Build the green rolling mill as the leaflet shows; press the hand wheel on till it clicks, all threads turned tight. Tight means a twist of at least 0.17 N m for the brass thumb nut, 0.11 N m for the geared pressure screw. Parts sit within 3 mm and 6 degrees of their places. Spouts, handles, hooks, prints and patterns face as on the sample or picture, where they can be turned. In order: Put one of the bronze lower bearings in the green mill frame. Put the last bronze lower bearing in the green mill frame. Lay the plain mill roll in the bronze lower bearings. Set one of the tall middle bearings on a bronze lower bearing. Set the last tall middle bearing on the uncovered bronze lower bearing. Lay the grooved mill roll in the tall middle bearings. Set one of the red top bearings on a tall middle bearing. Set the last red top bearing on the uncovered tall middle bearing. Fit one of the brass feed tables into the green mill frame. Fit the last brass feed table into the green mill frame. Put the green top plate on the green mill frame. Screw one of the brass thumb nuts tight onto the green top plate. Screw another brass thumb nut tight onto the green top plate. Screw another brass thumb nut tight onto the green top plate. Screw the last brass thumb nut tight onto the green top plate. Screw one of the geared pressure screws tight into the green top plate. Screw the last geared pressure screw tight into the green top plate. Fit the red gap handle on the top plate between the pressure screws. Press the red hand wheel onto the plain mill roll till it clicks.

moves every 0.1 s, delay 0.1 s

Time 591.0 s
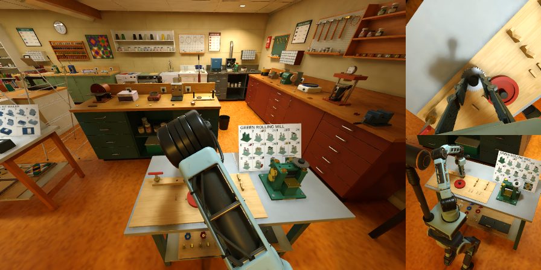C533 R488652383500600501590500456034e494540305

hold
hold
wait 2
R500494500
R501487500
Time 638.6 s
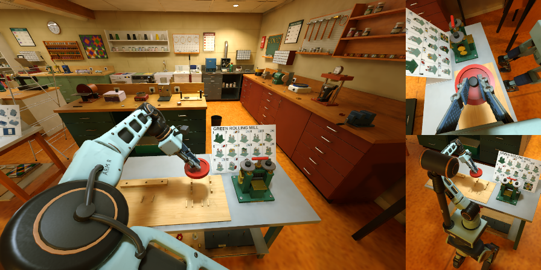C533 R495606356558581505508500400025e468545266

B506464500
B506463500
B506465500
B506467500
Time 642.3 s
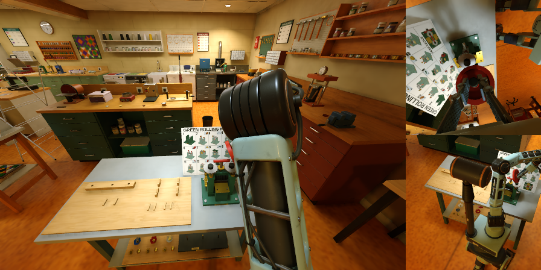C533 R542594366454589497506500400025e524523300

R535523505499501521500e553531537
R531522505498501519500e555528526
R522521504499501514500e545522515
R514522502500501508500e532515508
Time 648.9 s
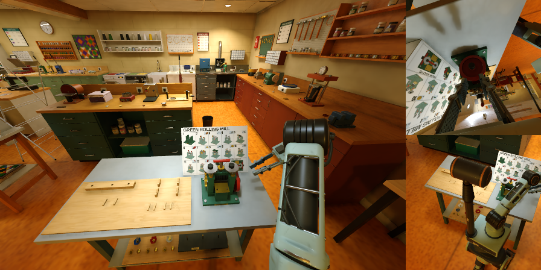C533 R569630371419558494507499400034e567550322

R500482500
R500491500
hold
hold
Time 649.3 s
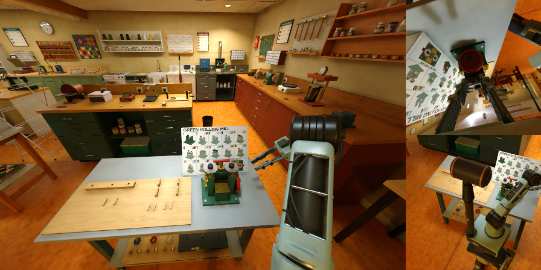C533 R569621371419558494507499400034e568545318

hold
hold
hold
hold
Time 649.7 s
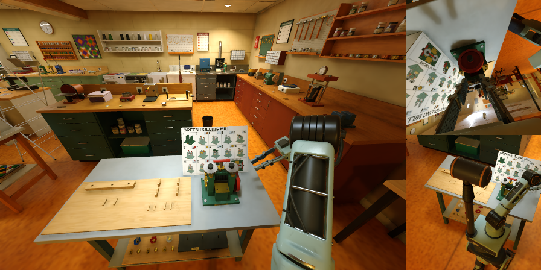C533 R569622371419558494507499400034e568545318

hold
hold
hold
hold
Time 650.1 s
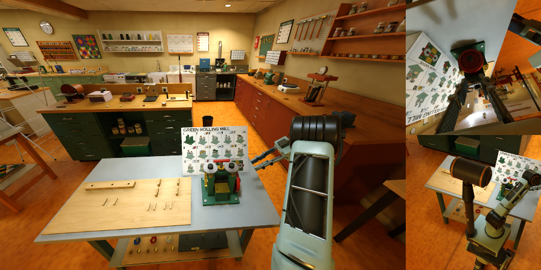C533 R569622371419558494507499400034e568545318

done
